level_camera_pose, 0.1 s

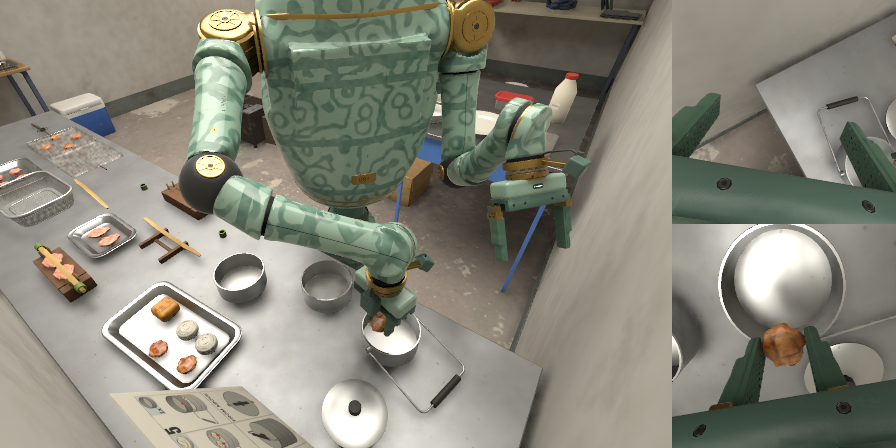R 74 596 386, -1 100 1, 64 1 -76, 37. L 332 430 422, 14 82 -55, -97 1 -23, 110. Base. Camera 699, -2 66 75, 100 2 0
R519649347499600501564501424037 L583607356514582445403501477110 B500500500

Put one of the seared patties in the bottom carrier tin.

R520653346500600501564501424031
